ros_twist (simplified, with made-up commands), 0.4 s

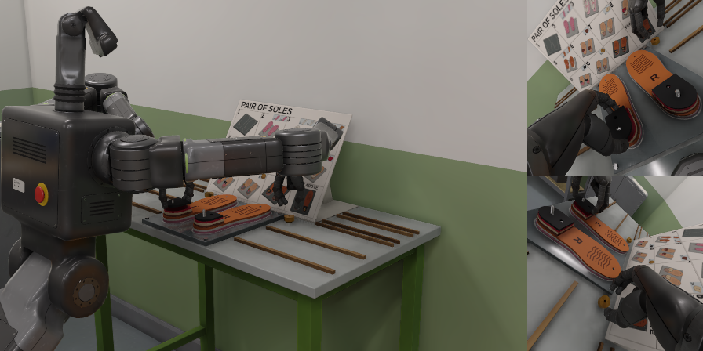R 569 -163 56, 0 0 -100, 0 100 0, 34, tips 15 22 124, 24 71 125, 6 71 125, -10 40 66, -21 39 60. L 361 58 64, 1 0 -100, -100 -1 -1, 58, tips 15 -10 125, 24 -83 126, 6 -83 125, -10 -43 56, -22 -41 51. Base. Camera -690 -1274 582, 70 67 -26, 69 -72 -1

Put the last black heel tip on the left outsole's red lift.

right_twist: {linear: {x: 0.000, y: 0.000, z: 0.000}, angular: {x: 0.00, y: 0.00, z: 0.00}}
right_gripper: {position: 0.034}
right_thumb: {thumb_x: 0.000, thumb_y: 0.000, thumb_z: 0.000}
right_index: {index_x: 0.000, index_y: 0.000, index_z: 0.000}
right_middle: {middle_x: 0.000, middle_y: 0.000, middle_z: 0.000}
right_ring: {ring_x: 0.000, ring_y: 0.000, ring_z: 0.000}
right_little: {little_x: 0.000, little_y: 0.000, little_z: 0.000}
left_twist: {linear: {x: 0.000, y: -0.001, z: -0.021}, angular: {x: -0.01, y: 0.01, z: 0.00}}
left_gripper: {position: 0.044}
left_thumb: {thumb_x: -0.002, thumb_y: 0.033, thumb_z: 0.003}
left_index: {index_x: 0.001, index_y: -0.017, index_z: 0.001}
left_middle: {middle_x: 0.001, middle_y: -0.017, middle_z: 0.003}
left_ring: {ring_x: 0.000, ring_y: 0.000, ring_z: 0.000}
left_little: {little_x: 0.000, little_y: 0.000, little_z: 0.000}
cmd_vel: {linear: {x: 0.000, y: 0.000}, angular: {z: 0.000}}
